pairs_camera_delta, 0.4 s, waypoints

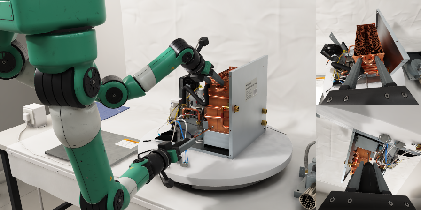R 102 126 1266, 61 -28 74, -75 9 66, 27. L 199 -83 1309, 54 32 78, 79 14 -60, 42. Base. Camera 689, -6 -95 -30

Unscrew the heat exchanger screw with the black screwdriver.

R: position x=+1 y=+0 z=+1 rotation rx=+37.5 ry=-17.0 rz=+45.3 grip=-27 | L: position x=+1 y=+0 z=+2 rotation rx=+0.1 ry=+0.1 rz=+0.0 grip=-9
